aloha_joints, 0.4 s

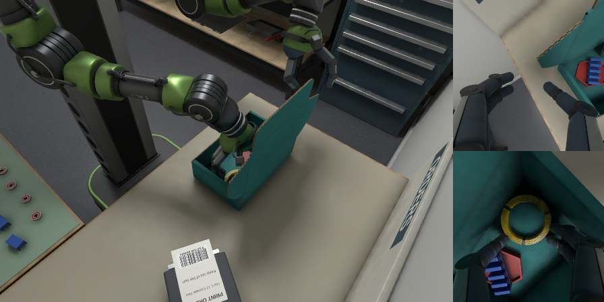R joints -24 8 85 9 -53 154, 551 -19 842, 10 -10 -99, -72 -70 0, 63, tips 0 -40 145, 12 41 146, -12 37 146. L joints 8 10 106 35 -112 47, 592 221 995, 55 -4 -83, -54 -78 -32, 48, tips 0 33 145, 12 -32 147, -12 -32 146. Torso joints 709. Base. Camera 787 -359 1447, -39 48 -78, 76 65 2
[0.148, 0.180, 1.844, 0.613, -1.948, 0.819, 0.38, 0.000, 0.033, 0.145, 0.012, -0.032, 0.147, -0.012, -0.032, 0.146, -0.415, 0.139, 1.482, 0.155, -0.924, 2.683, 0.50, 0.000, -0.040, 0.145, 0.012, 0.041, 0.146, -0.012, 0.037, 0.146, 0.709, 0.000, 0.000, 0.000]

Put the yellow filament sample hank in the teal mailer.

[0.148, 0.180, 1.844, 0.613, -1.948, 0.819, 0.38, 0.000, 0.033, 0.145, 0.012, -0.033, 0.147, -0.012, -0.032, 0.146, -0.415, 0.139, 1.483, 0.154, -0.925, 2.683, 0.53, 0.000, -0.044, 0.146, 0.012, 0.044, 0.147, -0.012, 0.040, 0.146, 0.709, 0.000, 0.000, 0.000]
